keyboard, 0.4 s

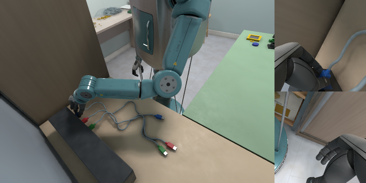R -55 769 1004, 26 96 13, -86 29 -43, 43, tips 15 18 124, 21 76 125, 4 76 125. L -334 504 383, -27 92 -29, 76 3 -65, 2, tips 15 -36 124, 15 -61 125, 7 -45 62. Base. Camera 1339, -7 70 71, 99 10 0

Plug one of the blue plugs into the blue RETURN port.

L> r1 z4 thumb -6 41 21 index -9 -41 22
